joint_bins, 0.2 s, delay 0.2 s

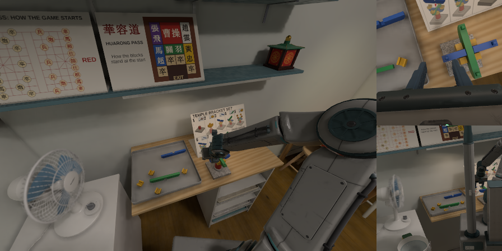R joints 52 31 71 134 -84 29 -105, 505 67 162, 46 7 -88, 16 -99 0, 48. Torso joints 550. Base. Camera 10 155 746, 80 5 -60, 6 -100 0

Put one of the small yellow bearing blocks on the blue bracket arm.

88 141 115 123 112 155 182 111 129 128 128 128
